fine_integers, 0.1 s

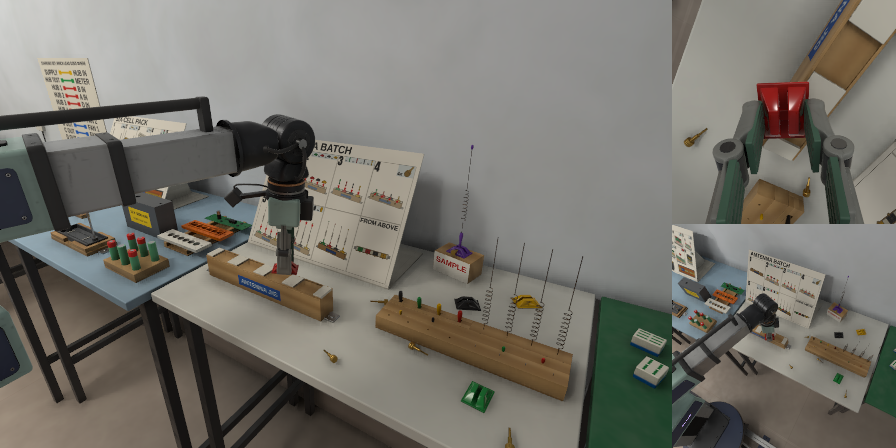R 226 598 117, -6 -5 -100, -55 84 -1, 28. Base. Camera 665 128 476, -52 75 -41, 83 56 -2
22597,59839,11702,8718,-29413,489,2791,0,0,0

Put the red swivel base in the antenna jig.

14475,61806,11902,3161,-30229,893,1823,-24,1,0
